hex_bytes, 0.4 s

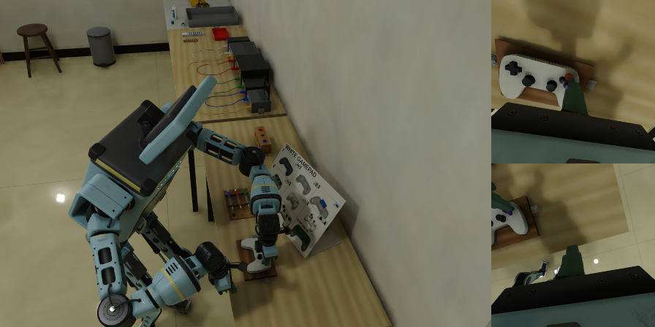R -17 1242 809, 35 93 4, 12 0 -99, 0. L 107 1305 978, 1 100 -1, 24 -1 -97, 0. Base. Camera 1364, 1 64 77, 100 -2 0

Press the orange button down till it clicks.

800800800800800800FFF8A57C684B800800800FFF800800800
